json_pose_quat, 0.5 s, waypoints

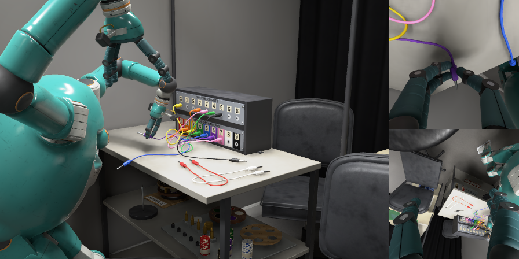R 280 -402 392, 24 25 -94, -83 55 -7, 126, tips 0 -75 146, 12 74 147, -12 74 147. L 328 366 68, -35 17 -92, -37 -93 -3, 7, tips 0 12 144, 12 -13 146, -12 -11 146. Base. Camera 270 -1335 490, 14 96 -23, 99 -15 0
{"right": {"position": [0.280, -0.402, 0.392], "rotation": [0.169, -0.469, 0.865, 0.050], "gripper": 0.126, "thumb": [0.000, -0.075, 0.146], "index": [0.012, 0.074, 0.147], "middle": [-0.012, 0.074, 0.147]}, "left": {"position": [0.328, 0.366, 0.068], "rotation": [0.052, -0.963, 0.184, 0.190], "gripper": 0.007, "thumb": [0.000, 0.012, 0.144], "index": [0.012, -0.013, 0.146], "middle": [-0.012, -0.011, 0.146]}, "base": [0.000, 0.000, 0.000]}

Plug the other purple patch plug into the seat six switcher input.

{"left": {"position": [0.350, 0.342, 0.075], "rotation": [0.104, -0.849, 0.483, 0.187], "gripper": 0.000, "thumb": [0.000, -0.008, 0.134], "index": [0.012, 0.003, 0.139], "middle": [-0.012, 0.006, 0.138]}}
